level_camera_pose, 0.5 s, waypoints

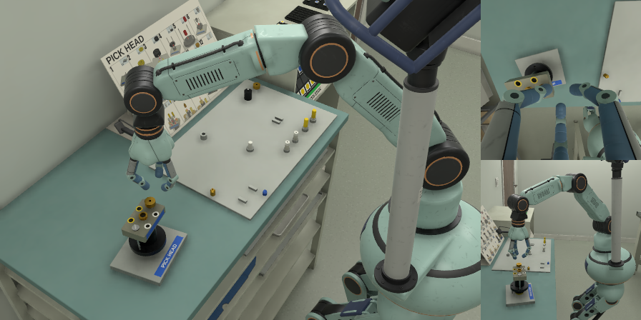R -181 854 797, -1 100 0, 91 1 43, 32, tips 0 -24 147, 21 12 146, -20 12 146. Base. Camera 1041, 1 70 71, 100 -1 0
R455714449499600500591501543032t500500500i500500500m500500500 B500500500

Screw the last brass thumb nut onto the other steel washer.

R470722487499600500551500586032
